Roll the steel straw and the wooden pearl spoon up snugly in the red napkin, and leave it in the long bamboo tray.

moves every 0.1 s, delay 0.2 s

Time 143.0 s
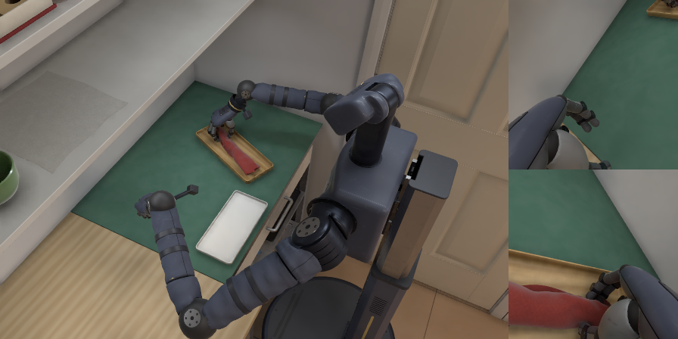C549 R478825577506600502402506481030t515525624i523571625m506570625r490541564l479539558e576778568 L434800461500600500555500417048t515485625i523422626m506422625r490460566l478461560e474770368

R500499500t500498500i500502500m500502500r500500501
R500498500t500492500i501506500m500508500l500500501
R499497500t500488500i501510500m500511500r500500502
R498497500t500490500i500508500m500510500r500499501l500500501
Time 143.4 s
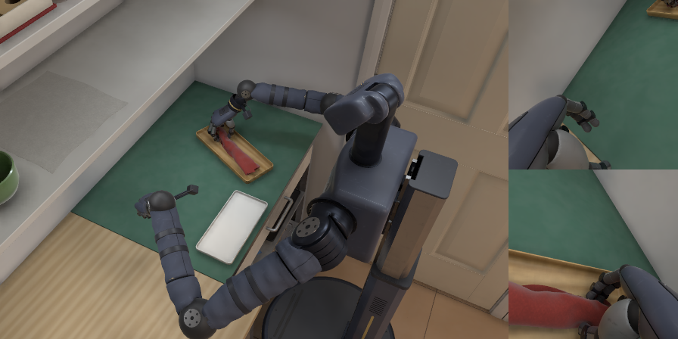C549 R478825577506600502402506481035t515523624i523573625m506572625r490541565l479539558e576778569 L434800461500600500555500417048t515485625i523422626m506422625r490460566l478461560e474770368

R498497500t500494500m500505500
R498498500
R497497499
R497496499
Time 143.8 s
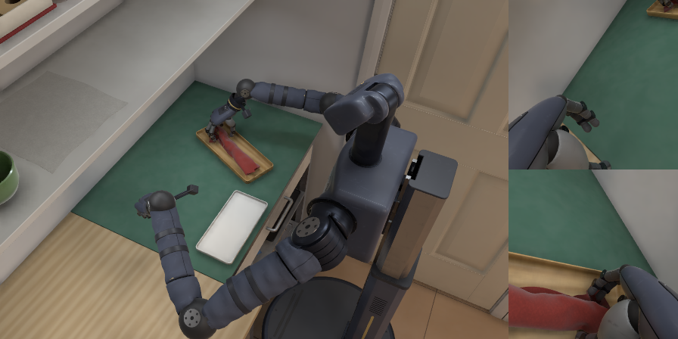C549 R477824577506600502402506481053t515513624i523581625m506581625r490540566l479539559e575778569 L434800461500600500555500417048t515485625i523422626m506422625r490460566l478461560e474770368

R499494500
R500492500
R500490500
R499489500
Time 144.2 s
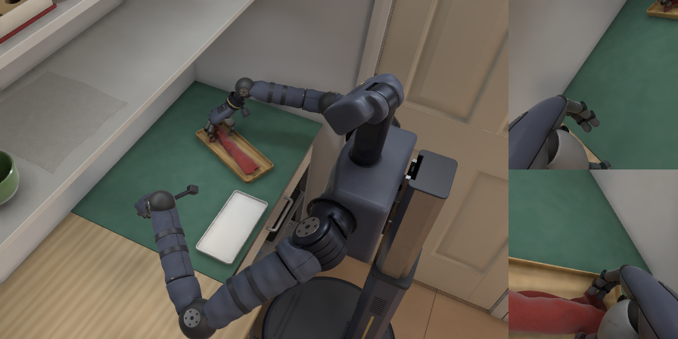C549 R477822577506600502402506481053t515513624i523581625m506581625r490540566l479539559e574777569 L434800461500600500555500417048t515485625i523422626m506422625r490460566l478461560e474770368

R499484500500499499500
R500478499500498498500
R500473498500497497500
R499469497501494496500
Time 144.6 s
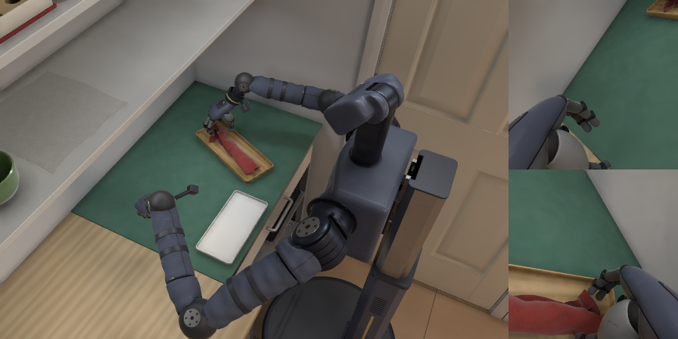C549 R476815577507600502402507479053t515513624i523581625m506581625r490540566l479539559e573774570 L434800461500600500555500417048t515485625i523422626m506422625r490460566l478461560e474770368

R498463495503490493500
R498460492503487490500
R498466493503488491500
R498475494502491493500
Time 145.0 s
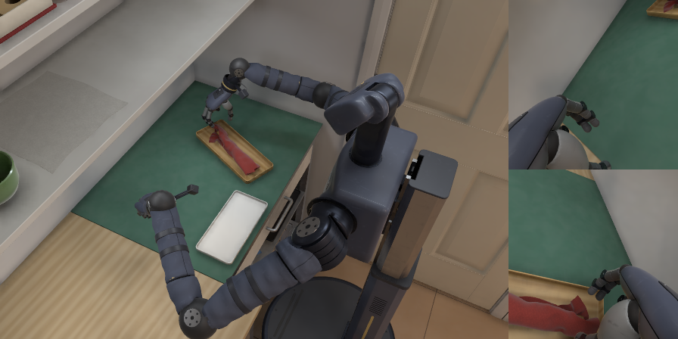C549 R476799575516598507407518466053t515513624i523581625m506581625r490540566l479539559e565766571 L434800461500600500555500417048t515485625i523422626m506422625r490460566l478461560e474770368

R500487497501495496500
hold
hold
hold
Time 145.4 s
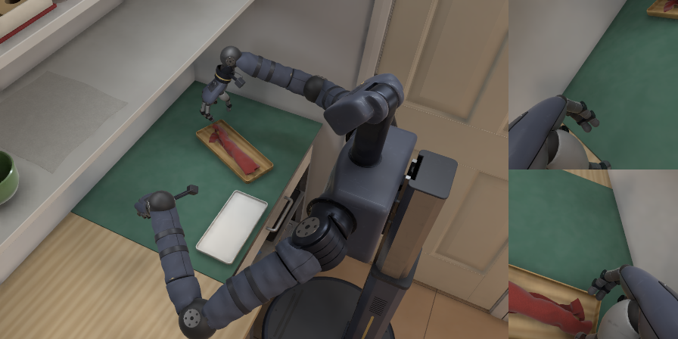C549 R476792573522597511412524459053t515513624i523581625m506581625r490540566l479539559e560762570 L434800461500600500555500417048t515485625i523422626m506422625r490460566l478461560e474770368

R500510502499503502500t500497500i500503500m500503500
R500522504499506505500t500491500i500509500m500509500e514511502
R501534507498510507500e522517502
R502542509497513509500
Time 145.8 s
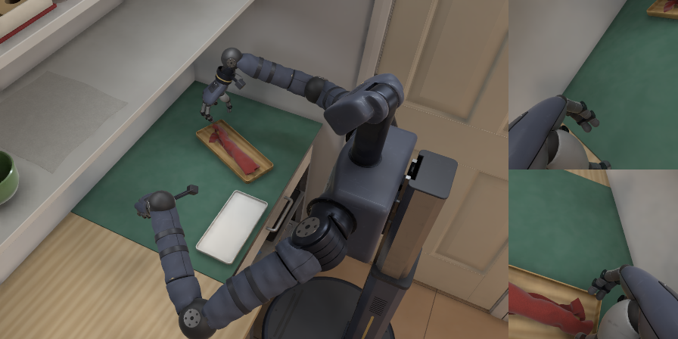C549 R476797574519598509410521463060t515510625i523585625m506584625r490540566l479539559e563764571 L434800461500600500555500417048t515485625i523422626m506422625r490460566l478461560e474770368

R502545509497512509500
R502542507498510507500
R501534503499506504500
R500526501
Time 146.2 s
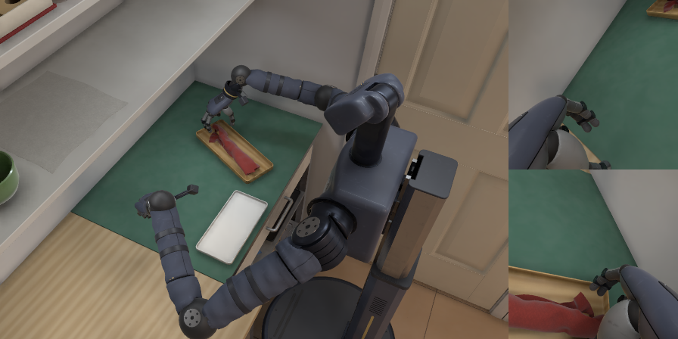C549 R476816577509600502403509479071t515504624i523590625m506590625r490540566l479539559e572774570 L434800461500600500555500417048t515485625i523422626m506422625r490460566l478461560e474770368

R500518500500501501500
R500511500
R500507500
R500505500
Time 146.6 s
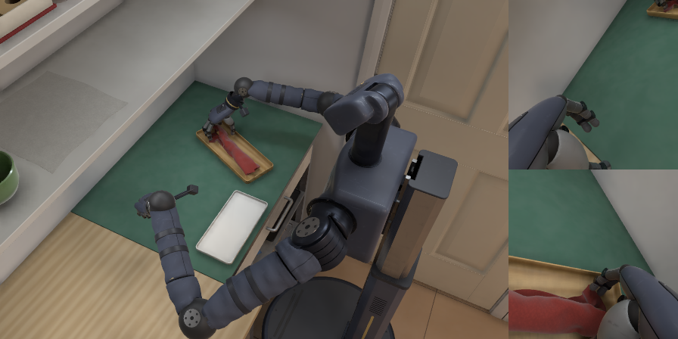C549 R476824578507600501402507481071t515504624i523590625m506590625r490540566l479539559e573777568 L434800461500600500555500417048t515485625i523422626m506422625r490460566l478461560e474770368

hold
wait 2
R500502499t500504500i500495500m500496501
R499502499t500512500i500487500m500488500
R498502499t500512500m500488500
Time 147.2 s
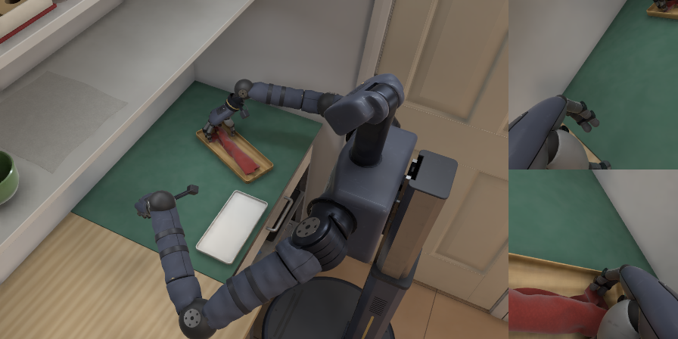C549 R476825578506600502402506481071t515504624i523590625m506589625r490540566l479539559e573778568 L434800461500600500555500417048t515485625i523422626m506422625r490460566l478461560e474770368

R498502500t500511500i500489500m500488500
R497501500t500503500i500495500m500495500
R497501500t500502500i500496500m500497500
R497501499t500503500
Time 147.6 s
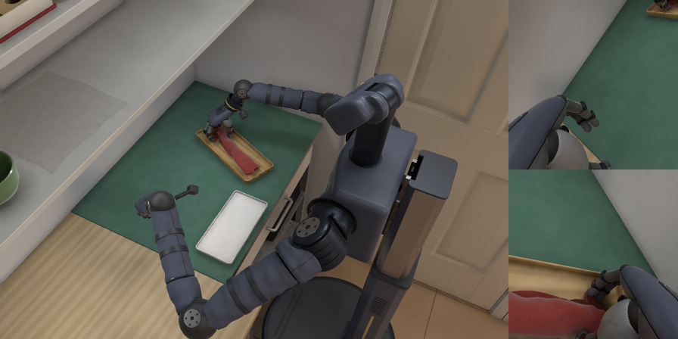C549 R475825577506600502402506481044t515517625i524576625m506576625r490540566l479539559e572778568 L434800461500600500555500417048t515485625i523422626m506422625r490460566l478461560e474770368

R497501499i500499500m500498500
R497501500t501508499i500497500m500496500r500501498l500500498
R497501500t501508498i500496499m500495499r500500497l501500497
R497501500t500506499i500496500r500500497
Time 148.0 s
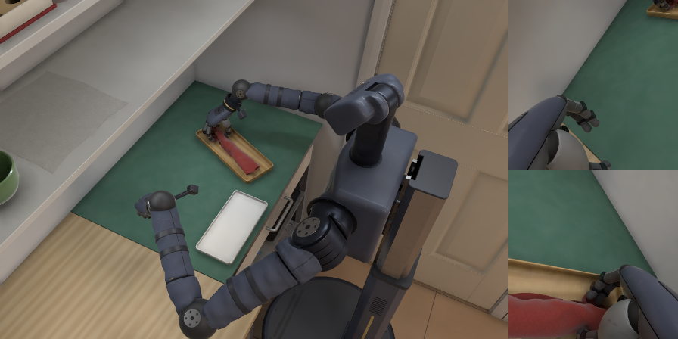C549 R474825577507600502402507481039t515519625i523572625m506573625r490540566l479539559e570778567 L434800461500600500555500417048t515485625i523422626m506422625r490460566l478461560e474770368

R497500500t500502500i500498500m500497500r500500497l501501497
R497500500t500499501r500500497
Rr500501498l500501498
R499500500l499500500
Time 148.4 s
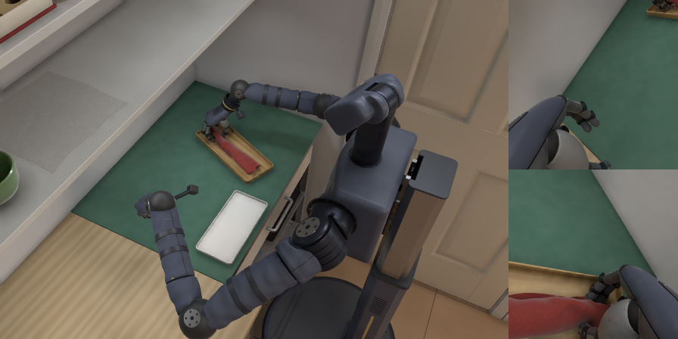C549 R472826577507600502402507481028t515525624i523568625m506569624r490540562l479540556e569778567 L434800461500600500555500417048t515485625i523422626m506422625r490460566l478461560e474770368

Rr500501501l500500501
Ri500500501r500500502l500499502
hold
Rr500500502l500500502
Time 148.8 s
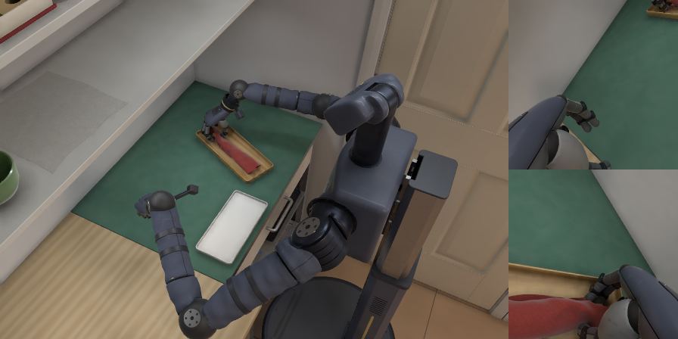C549 R472826577507600502402507481029t516524624i523568625m506568625r490541561l479540555e569778567 L434800461500600500555500417048t515485625i523422626m506422625r490460566l478461560e474770368

Rm500499500
R500501500
Rr500500501
Rl501499501
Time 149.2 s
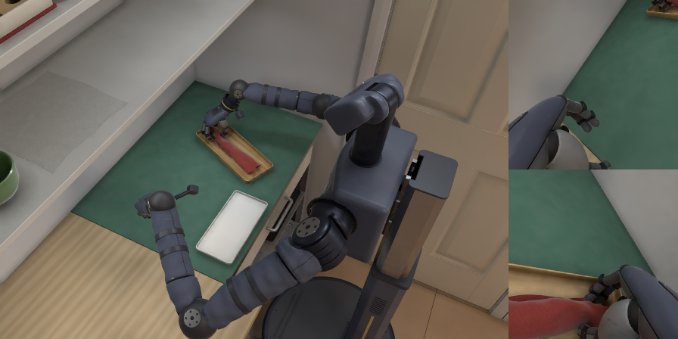C549 R472825577507600502402507481029t516524624i523567625m506568625r491541563l478540557e569778567 L434800461500600500555500417048t515485625i523422626m506422625r490460566l478461560e474770368

hold
hold
hold
hold
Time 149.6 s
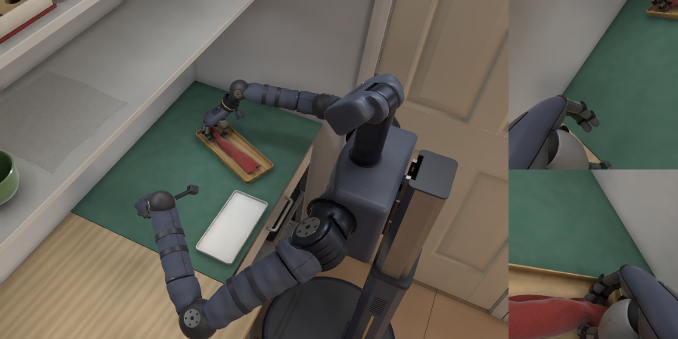C549 R472825577507600502402507481029t516523624i523567625m506567625r491541564l479539558e569778567 L434800461500600500555500417048t515485625i523422626m506422625r490460566l478461560e474770368

hold
hold
hold
hold
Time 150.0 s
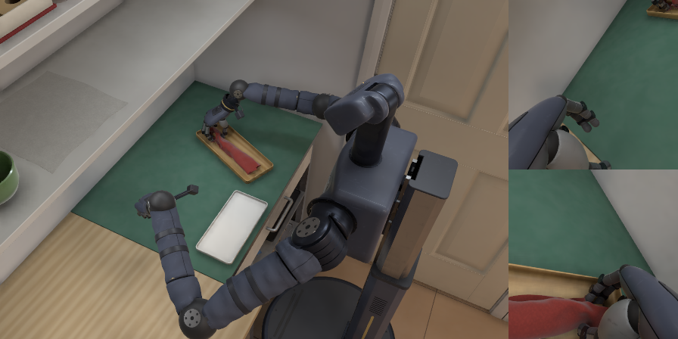C549 R472825577507600502402507481029t516523624i523567625m506567625r491541564l479539558e569778567 L434800461500600500555500417048t515485625i523422626m506422625r490460566l478461560e474770368

Rr499500501
hold
hold
hold
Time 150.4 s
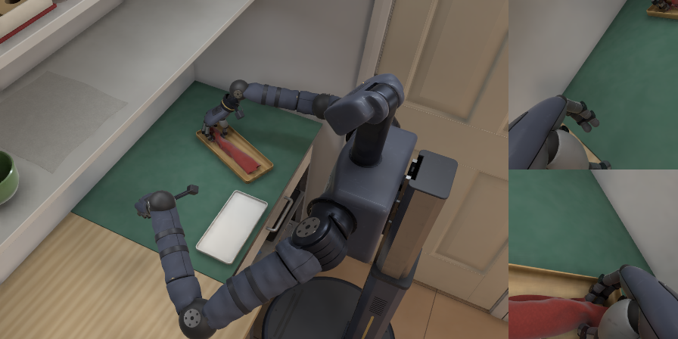C549 R472825577507600502402507481029t516523624i523567625m506567625r490541565l479539558e569778567 L434800461500600500555500417048t515485625i523422626m506422625r490460566l478461560e474770368

hold
hold
hold
hold
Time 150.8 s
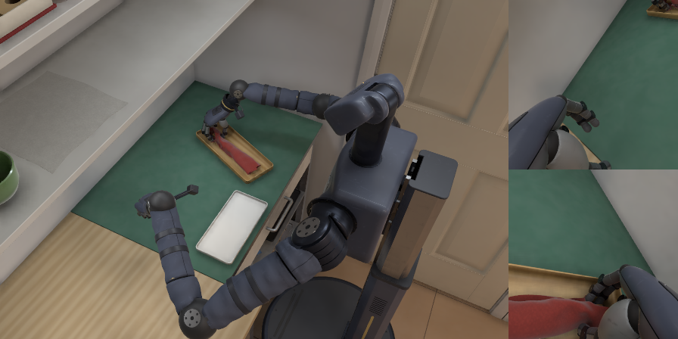C549 R472825577507600502402507481028t516523624i523567625m506567625r490541565l479539559e569778567 L434800461500600500555500417048t515485625i523422626m506422625r490460566l478461560e474770368

hold
hold
hold
hold
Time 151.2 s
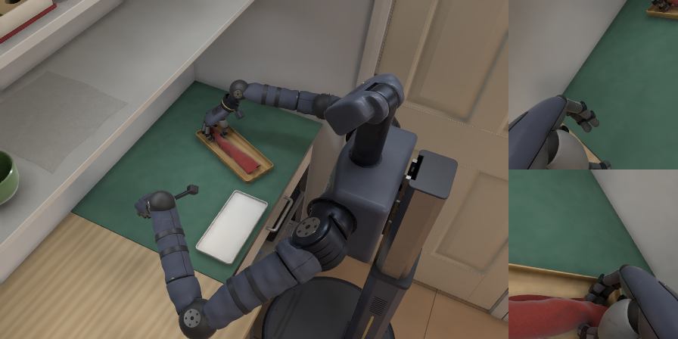C549 R472825577507600502402507481028t516524624i523567625m506567625r490541565l479539559e569778567 L434800461500600500555500417048t515485625i523422626m506422625r490460566l478461560e474770368

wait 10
R501498500
R502495500t499497500i501504500m500504501
R500493500t499493500i500509500m500509501l500500501
R497493500t500491500i500511500m500511500r500500501
R496494499m500508500
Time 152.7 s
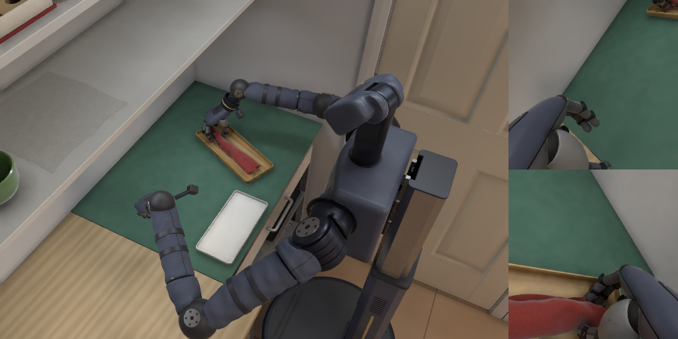C549 R472824577507600502402507481035t515521624i524571625m506571626r490541565l479539559e569777567 L434800461500600500555500417048t515485625i523422626m506422625r490460566l478461560e474770368

R497495499
R498493499
R499491500m500501500
R500488500
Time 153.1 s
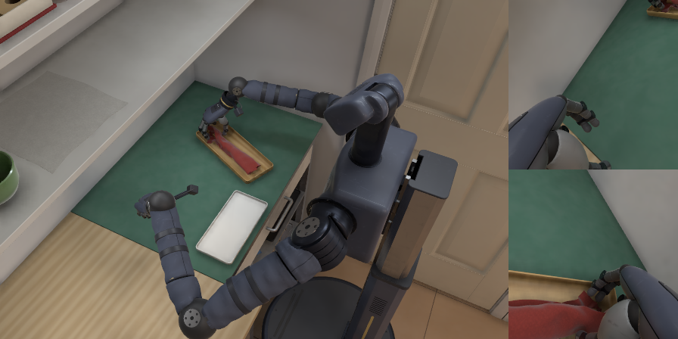C549 R471821577507600502402507481049t515515624i524579626m506579625r490541566l479539560e568776567 L434800461500600500555500417048t515485625i523422626m506422625r490460566l478461560e474770368

R501486500
R501482500500499499500
R501477499500497498500
R502470497501494496500
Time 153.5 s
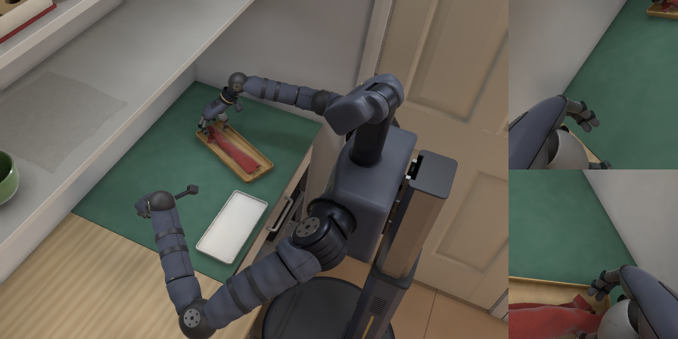C549 R471815577507600502402507481050t515514624i524579626m506579625r490541566l479539560e568774568 L434800461500600500555500417048t515485625i523422626m506422625r490460566l478461560e474770368

R504467496502492493500
R506464494502490492500
R507463494502490492500
R507466494502491493500
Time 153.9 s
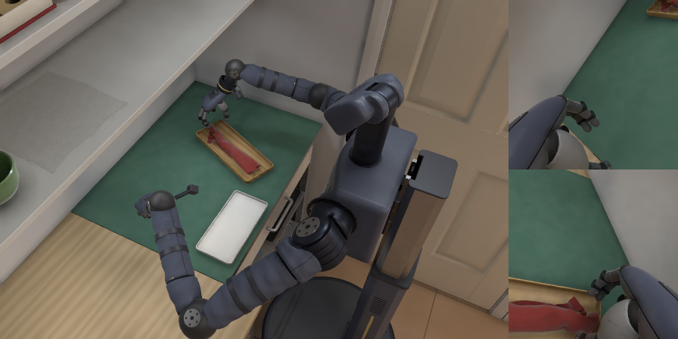C549 R473801575515599505406516470050t515514624i524579626m506580625r490541566l479539560e563767570 L434800461500600500555500417048t515485625i523422626m506422625r490460566l478461560e474770368

R506471495502493495500
R504480496501495497500
R503487498500497499500
R502494499
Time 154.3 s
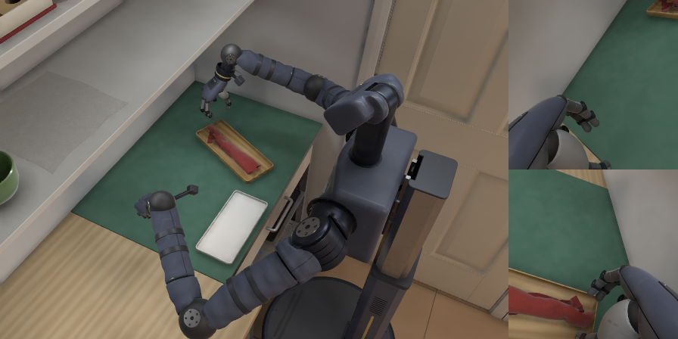C549 R476788573522597510412524460050t515514624i524579626m506580625r490541566l479539560e559760571 L434800461500600500555500417048t515485625i523422626m506422625r490460566l478461560e474770368

hold
hold
hold
hold
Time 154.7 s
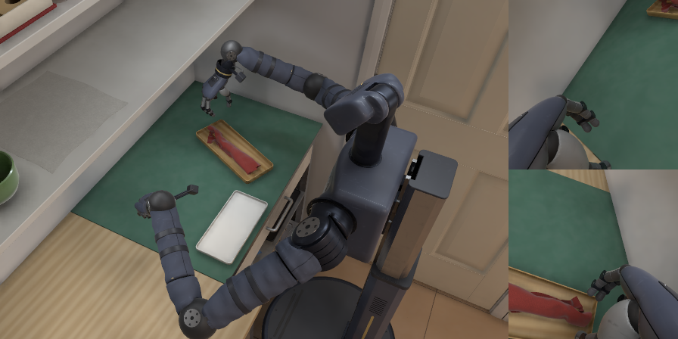C549 R476787573522597510412524459050t515514624i524579626m506580625r490541566l479539560e559760571 L434800461500600500555500417048t515485625i523422626m506422625r490460566l478461560e474770368

hold
hold
hold
hold
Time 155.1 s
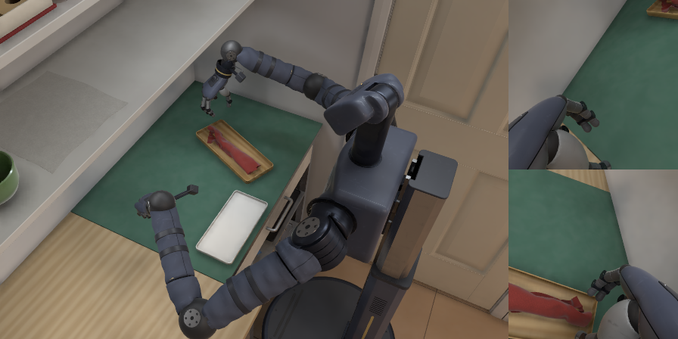C549 R476787573522597510412524459050t515514624i524579626m506580625r490541566l479539560e559760571 L434800461500600500555500417048t515485625i523422626m506422625r490460566l478461560e474770368

hold
hold
hold
hold
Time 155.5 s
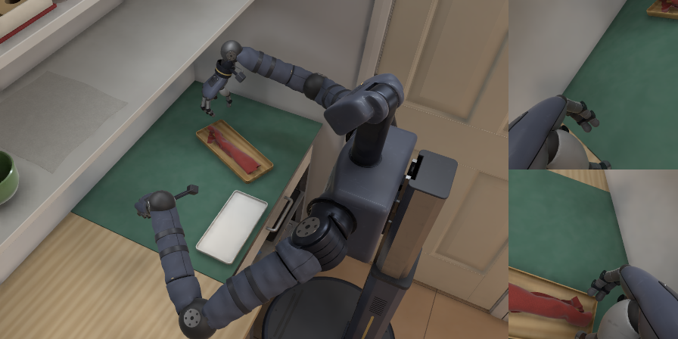C549 R476787573522597510412524459050t515514624i524579626m506580625r490541566l479539560e559760571 L434800461500600500555500417048t515485625i523422626m506422625r490460566l478461560e474770368

done
